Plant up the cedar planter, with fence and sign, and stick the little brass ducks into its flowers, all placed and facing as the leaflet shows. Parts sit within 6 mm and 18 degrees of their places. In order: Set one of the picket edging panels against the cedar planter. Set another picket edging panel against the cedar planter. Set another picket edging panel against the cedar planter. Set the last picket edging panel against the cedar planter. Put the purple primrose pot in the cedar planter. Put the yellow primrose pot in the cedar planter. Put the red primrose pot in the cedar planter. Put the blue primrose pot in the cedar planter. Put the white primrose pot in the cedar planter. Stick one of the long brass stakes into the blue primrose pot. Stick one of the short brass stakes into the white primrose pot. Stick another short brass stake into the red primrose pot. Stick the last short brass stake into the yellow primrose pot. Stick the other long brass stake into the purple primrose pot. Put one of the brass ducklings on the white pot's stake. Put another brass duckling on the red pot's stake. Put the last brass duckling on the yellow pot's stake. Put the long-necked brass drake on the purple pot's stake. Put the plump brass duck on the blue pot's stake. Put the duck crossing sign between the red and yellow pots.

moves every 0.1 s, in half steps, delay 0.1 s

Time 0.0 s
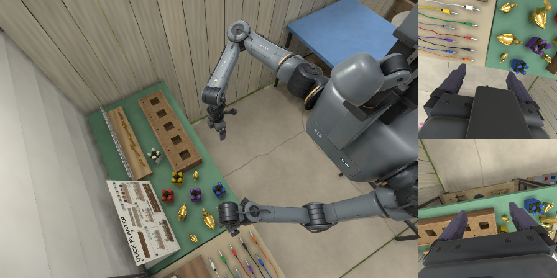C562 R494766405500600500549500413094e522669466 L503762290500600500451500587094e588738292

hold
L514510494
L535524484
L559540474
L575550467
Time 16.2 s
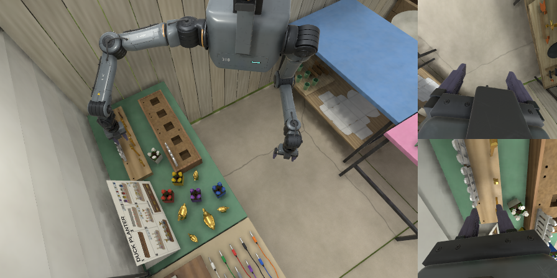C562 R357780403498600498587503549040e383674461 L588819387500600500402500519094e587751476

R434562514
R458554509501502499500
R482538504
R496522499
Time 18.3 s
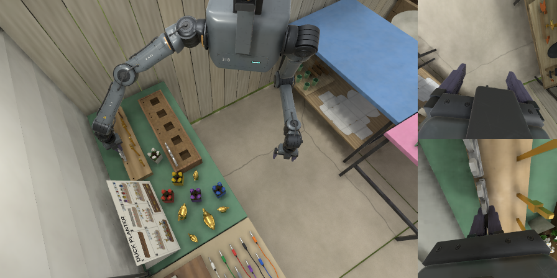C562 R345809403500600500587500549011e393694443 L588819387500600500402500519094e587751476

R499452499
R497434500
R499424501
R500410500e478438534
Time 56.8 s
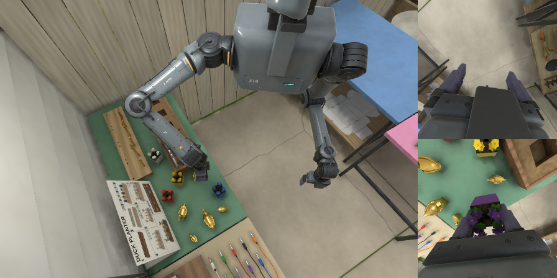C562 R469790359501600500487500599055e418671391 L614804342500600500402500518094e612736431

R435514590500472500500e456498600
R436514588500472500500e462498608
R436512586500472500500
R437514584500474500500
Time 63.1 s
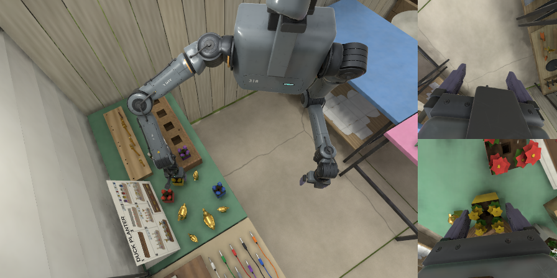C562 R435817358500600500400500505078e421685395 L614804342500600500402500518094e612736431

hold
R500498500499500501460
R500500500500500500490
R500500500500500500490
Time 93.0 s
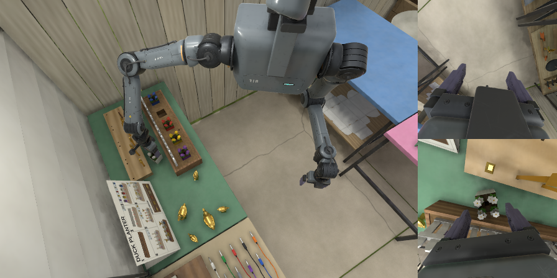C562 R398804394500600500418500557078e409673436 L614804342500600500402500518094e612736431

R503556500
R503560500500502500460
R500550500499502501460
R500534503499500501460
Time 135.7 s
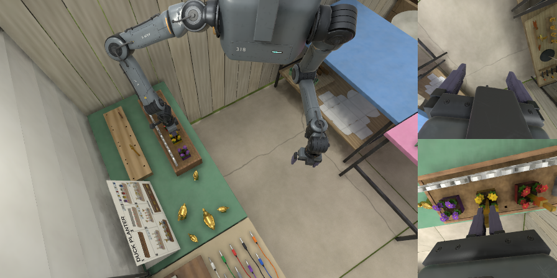C562 R430794418503600501451500587013e399662448 L602784364500600500402500518094e600716454

R500512500
R500504500
hold
hold
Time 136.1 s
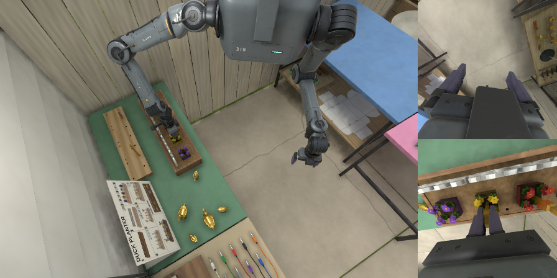C562 R430796418503600501451500587013e400663447 L602784364500600500402500518094e600716454

R500502500500500500519
hold
hold
hold
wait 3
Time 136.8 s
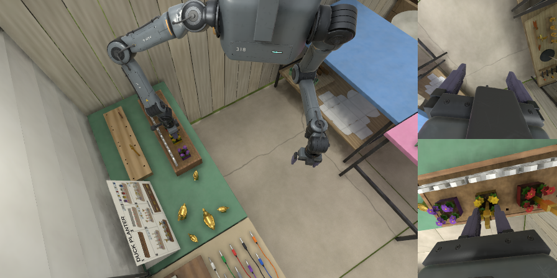C562 R430796418503600501451500587032e400663447 L602784364500600500402500518094e600716454

hold
R499484499
R499458499
R491434497
R482422493
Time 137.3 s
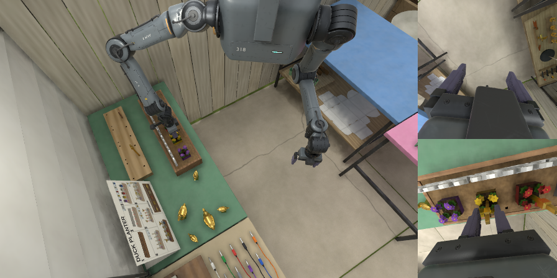C562 R430790418503600501451500587032e398657451 L602784364500600500402500518094e600716454

R459434485500500500504
R428464474
R406486464500500500500
R402490463
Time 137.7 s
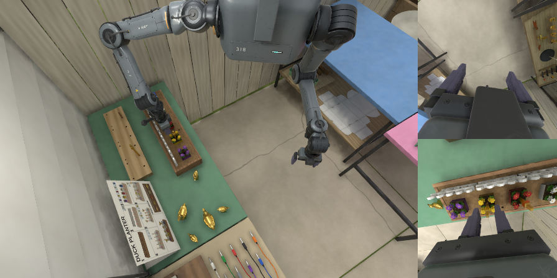C562 R418779414502600501451500587036e396649455 L602784364500600500402500518094e600716454

R401490464500500503500
R401492464
R402492463499500501500
R402492463
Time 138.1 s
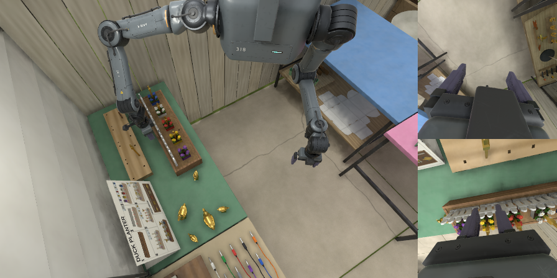C562 R396777406501600501451500587036e396650453 L602784364500600500402500518094e600716454

R406492464
R413494469500500503500e504512462
R433502474
R462514485
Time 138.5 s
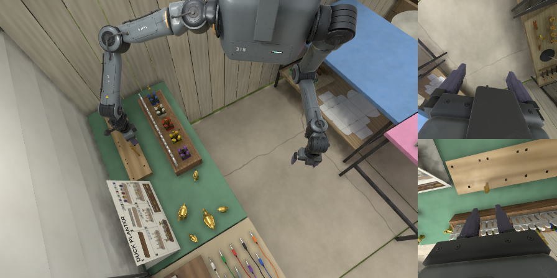C562 R376775399501600500451500587036e397652445 L602784364500600500402500518094e600716454

R486520497
R496514501
R499508499
hold
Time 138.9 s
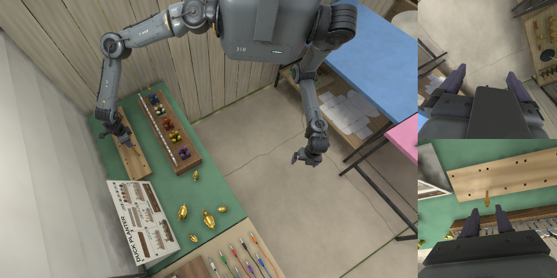C562 R372778398500600500451500587036e398655443 L602784364500600500402500518094e600716454

R500500500
hold
hold
hold
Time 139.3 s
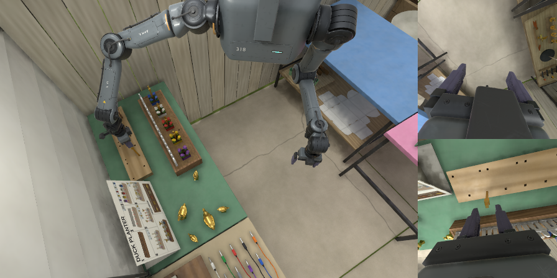C562 R372779398500600500451500587036e398655443 L602784364500600500402500518094e600716454

R499520499
R496542499
R497554500
R497556500499500501464
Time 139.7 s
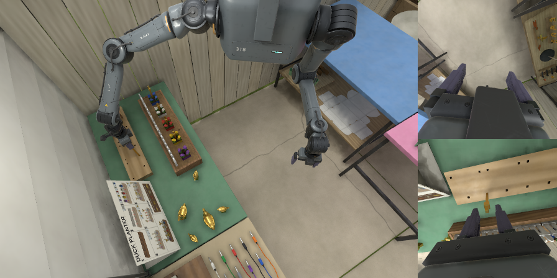C562 R372786397500600500451500587036e400661439 L602784364500600500402500518094e600716454

R500546500
R503532500
R500516500500500500500
hold
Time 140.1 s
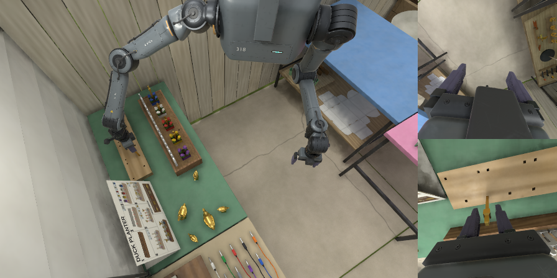C562 R372794397500600500451500587025e403667435 L602784364500600500402500518094e600716454

hold
hold
hold
hold
R499476499
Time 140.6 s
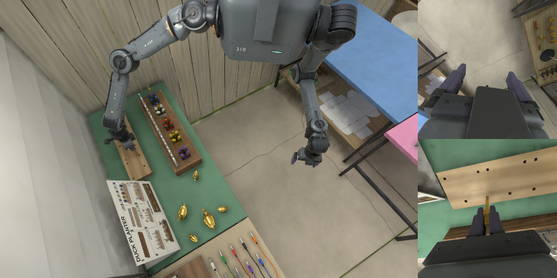C562 R372794398500600500451500587013e403667435 L602784364500600500402500518094e600716454

R500450500
R503434500
R516430498
R544432495
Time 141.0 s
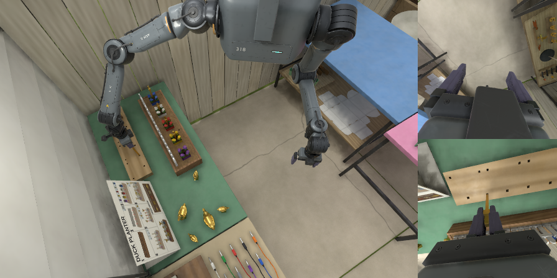C562 R373781397500600500451500587013e398656442 L602784364500600500402500518094e600716454

R569438495
R582440496
R582440496
R583440498500500500500
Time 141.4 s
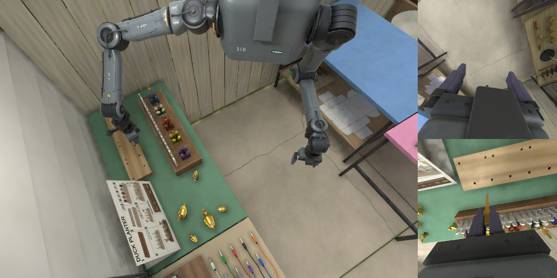C562 R390767396499600500451500587013e396647451 L602784364500600500402500518094e600716454

R585442499499500501500
R583444500496500504500
R585448502494500506500
R591458505496500504500
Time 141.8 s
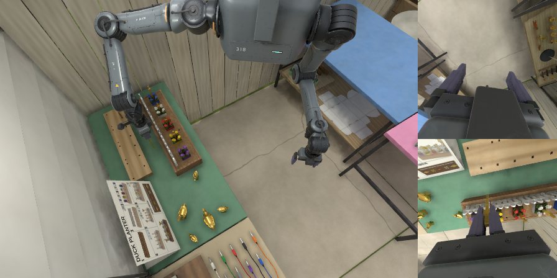C562 R409754396496600497451501587013e395642457 L602784364500600500402500518094e600716454

R596470502494500503500
R600486497
R600502495500500497500
R595526489506500494500e508540432
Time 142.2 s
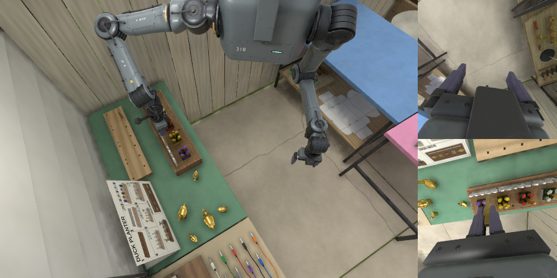C562 R431751396495600494452503587013e395646452 L602784364500600500402500518094e600716454

R580552486508500491500e515546422
R555568487507500493500
R534572494504500496500
R516554498
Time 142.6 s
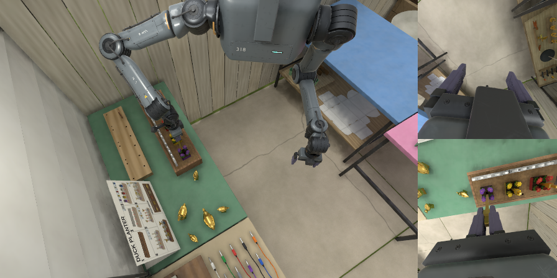C562 R444765393500600500452500588013e399656438 L602784364500600500402500518094e600716454

R504534499
R499518499500500500500
R500510500
hold
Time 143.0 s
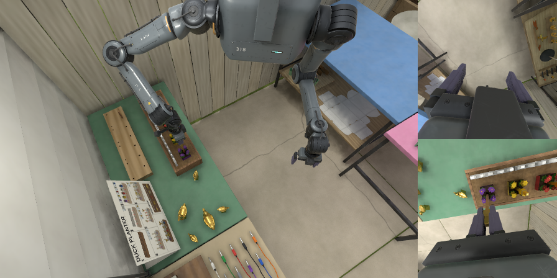C562 R445770393500600499452500588013e400659436 L602784364500600500402500518094e600716454

R499500501
hold
hold
R499510501500500503500
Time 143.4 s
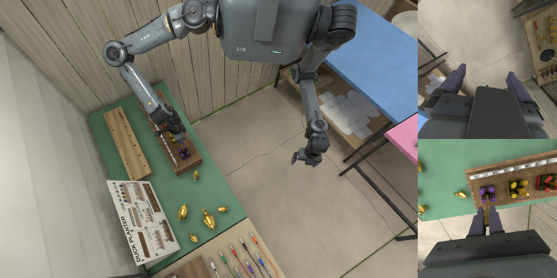C562 R444770393500600499452500588013e400659436 L602784364500600500402500518094e600716454

R499520501
R499524501499500501500
R500524500499500501500
R500532500
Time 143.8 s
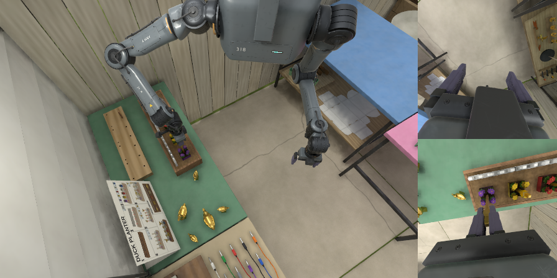C562 R444775393498600499452500588013e401661435 L602784364500600500402500518094e600716454

R500540500
R500538500
R500530500
R500516500
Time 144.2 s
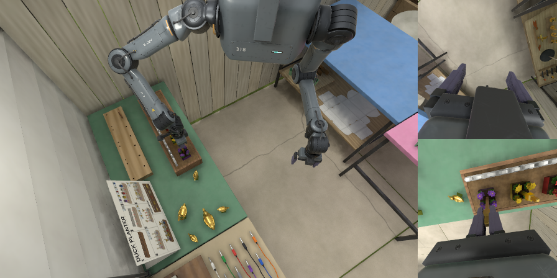C562 R444783393498600499452500588013e403666434 L602784364500600500402500518094e600716454

R500504500
hold
hold
R500502500500500500519
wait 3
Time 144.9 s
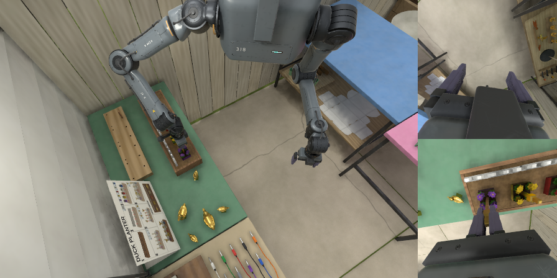C562 R444784393498600499452500588017e403666433 L602784364500600500402500518094e600716454

hold
hold
R501486501
R501460501
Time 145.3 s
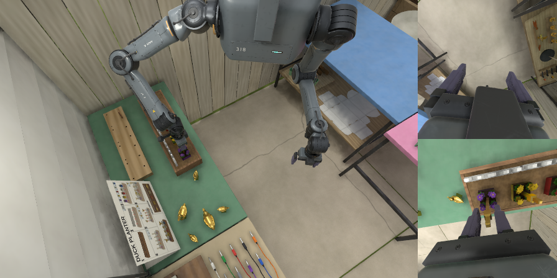C562 R444783393498600499452500588032e403665434 L602784364500600500402500518094e600716454

R500434497500498500500
R501418493500494500500
R508434480500486500522
R517470466501474499500
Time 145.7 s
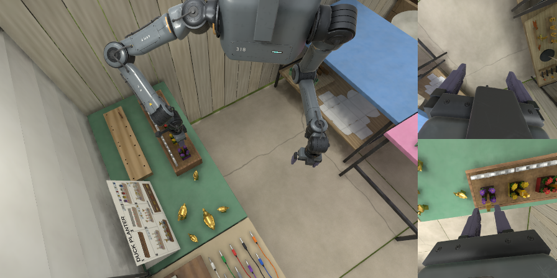C562 R445768392498600499447500585032e400659436 L602784364500600500402500518094e600716454

R521494456501466499500
R521500453503466500500e516508452
R519504455501466501500
R519508455500464500500
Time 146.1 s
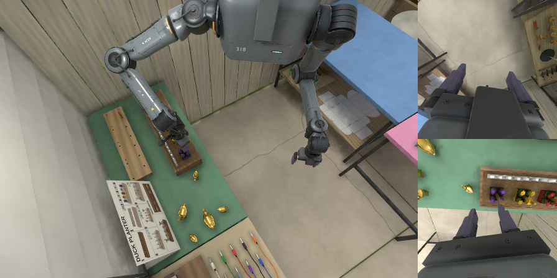C562 R449767381499600499427499568054e404661426 L602784364500600500402500518094e600716454

R519530457501464499500
R519564455501466499500
R521588456500466500500
R521592459499466499500
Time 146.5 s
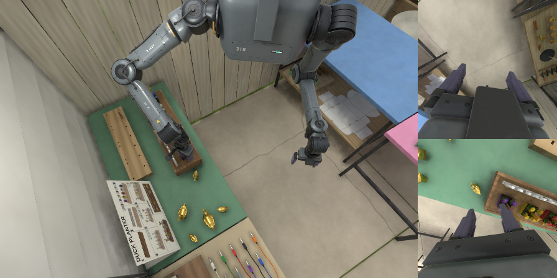C562 R453780371499600500411499546054e411669416 L602784364500600500402500518094e600716454

R519592457499468499500
R518592456499468499500
R519590460499468499500e569542453
R517584463500470500500
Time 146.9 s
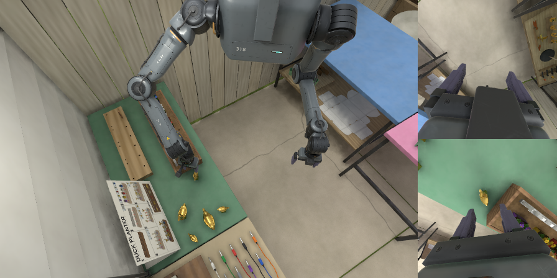C562 R458800362500600500402500522054e425679405 L602784364500600500402500518094e600716454

R511566472499478501500
R507544487497490500500
R500528497
R499514499500500500500
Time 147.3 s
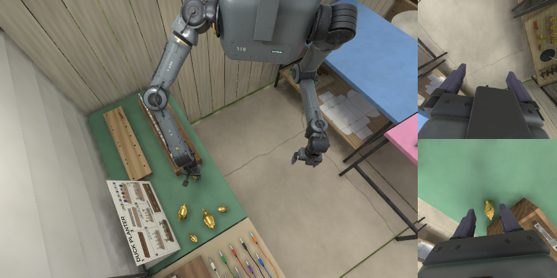C562 R459811358500600500401500512054e435685401 L602784364500600500402500518094e600716454

R501506499
R500502500
hold
hold
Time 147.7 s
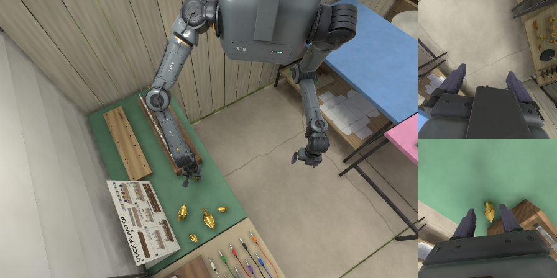C562 R459812358500600500401500512054e436686401 L602784364500600500402500518094e600716454

R500500500
R500508508
R502520524500498500500
R502534530
R500548520
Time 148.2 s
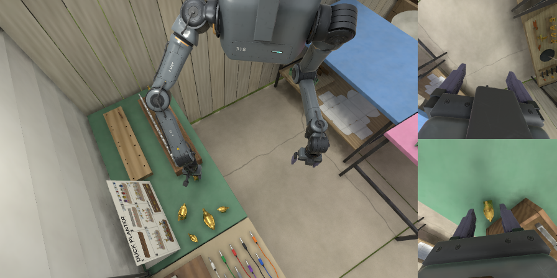C562 R459815361500600500401500511054e437688403 L602784364500600500402500518094e600716454

R502550510500500500460
R503538503500500500460
R500522500499500501460
hold
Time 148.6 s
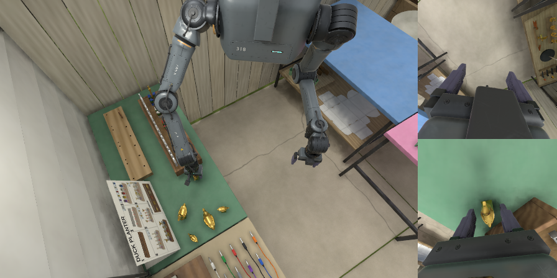C562 R460825363500600500401500511051e444693403 L602784364500600500402500518094e600716454

R497502500500500500460
R499500499500500500471
hold
hold
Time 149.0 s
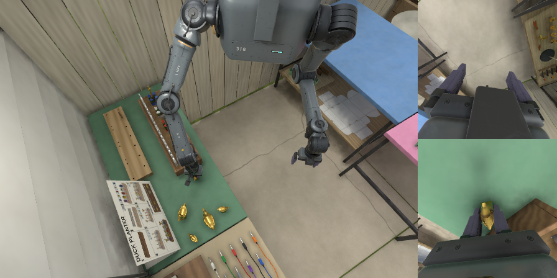C562 R459825363500600500401500511028e445694403 L602784364500600500402500518094e600716454

hold
R500472500
R500442500
R496416499
R497400503501502499500
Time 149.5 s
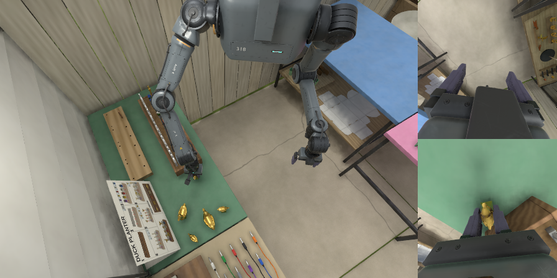C562 R459817363499600499401500511028e434686404 L602784364500600500402500518094e600716454

R494396511501508499500
R488398521501516499500
R482402533500522500500
R478404540501526501500
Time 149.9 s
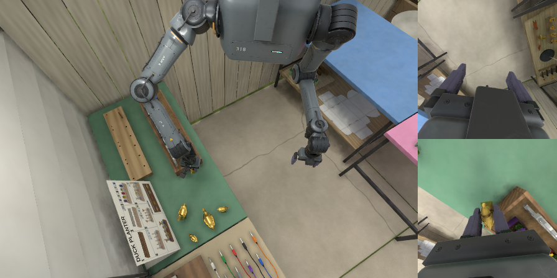C562 R457794367500600499402500519028e417674410 L602784364500600500402500518094e600716453

R476404541503530500500e443446542
R476406541501530499500e448446544
R475410546501530499500e454448550
R472418548503532500500
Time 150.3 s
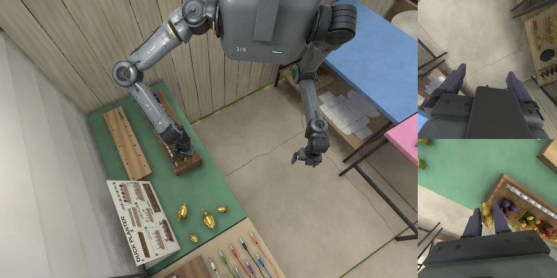C562 R452772376500600499408500540028e406662421 L602784364500600500402500518094e600716454

R472444548501534501500
R472472551500536500500
R472490554501538499500
R470498554501538499500
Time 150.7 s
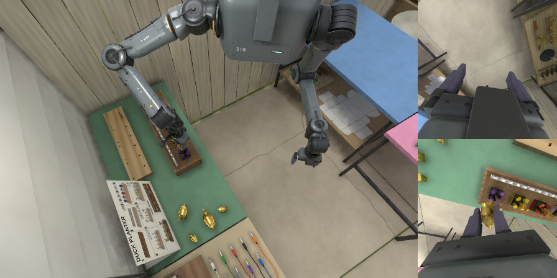C562 R446762387500600499422500563028e400655434 L602784364500600500402500518094e600716454

R471500553500536500500
R471502553500536500500
R471502553500536500500
R471504553500536500500
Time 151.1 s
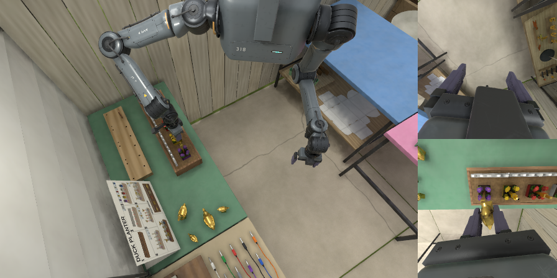C562 R440762399500600500443500582028e397651446 L602784364500600500402500518094e600716454

R469506551500536500500
R472506551500534500500
R471506553500534500500
R471508553500536500500
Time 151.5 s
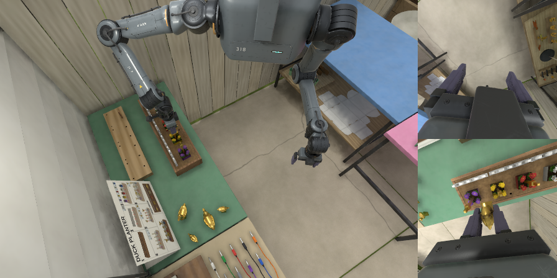C562 R434763411500600499467500595028e395646456 L602784364500600500402500518094e600716454

R471508553501536499500
R472508551500536500500
R469508551500536500500
R471508553500536500500
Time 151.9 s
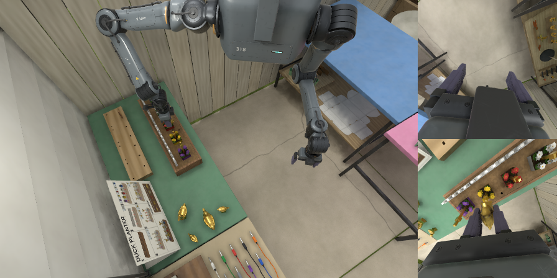C562 R428765422500600500495500600028e396640464 L602784364500600500402500518094e600716454

R469506551500536500500
R471506553500536500500
R471508553500536500500
R472508551500536500500
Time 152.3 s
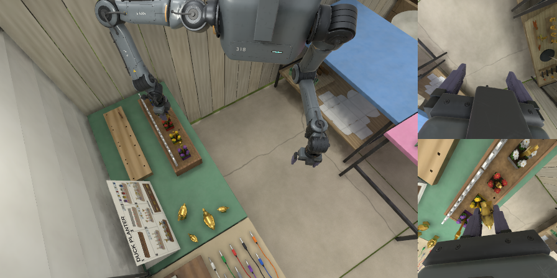C562 R421767434500600500523500597028e396634470 L602784364500600500402500518094e600716454

R472508551500534500500
R471508553500534500500
R471508553500536500500e506486525
R471506553500536500500e506488517
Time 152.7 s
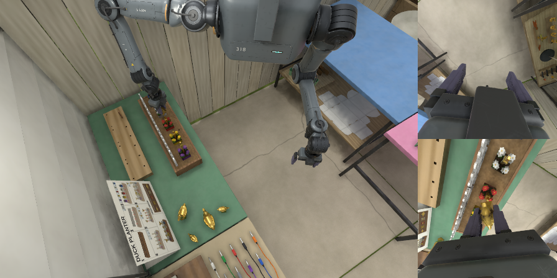C562 R415769446500600500549500587028e398630475 L602784364500600500402500518094e600716454

R471506550500536500500e504488513
R471508553501536501500e504490516
R469508551500536500500e504494513
R471508553500536500500
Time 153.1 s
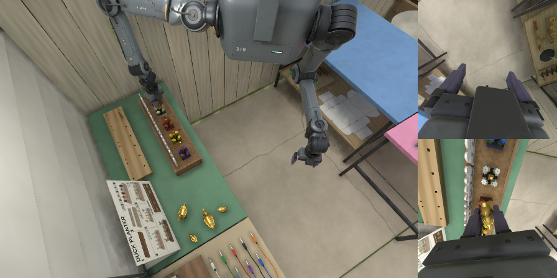C562 R409771457500600500571500570028e399628478 L602784364500600500402500518094e600716454

R474508550500534500500
R476508544500530500500
R483516528500520500500
R492522514500510500500
